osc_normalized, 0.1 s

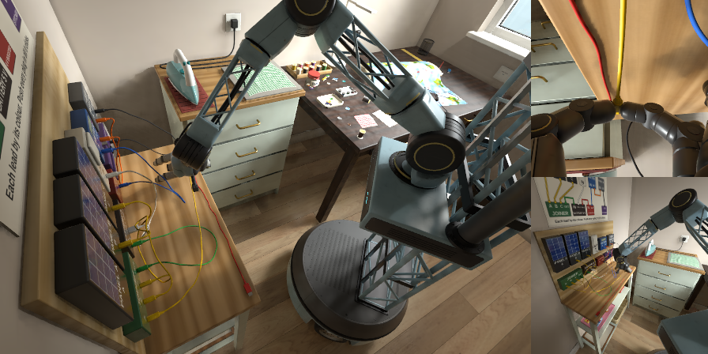R 787 170 788, 42 -38 -82, 75 66 8, 4, tips 0 -17 158, 30 106 171, 0 11 161, -30 104 172. Base. Camera 335 702 1519, 18 -64 -75, -92 -37 10

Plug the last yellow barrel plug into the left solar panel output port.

[0.000, 0.000, 0.000, 0.000, 0.000, 0.000, 1.00, 0.000, 0.000, 0.000, 0.000, -0.013, 0.008, 0.000, 0.000, 0.000, 0.000, -0.021, 0.004, 0.000, 0.000, 0.000]
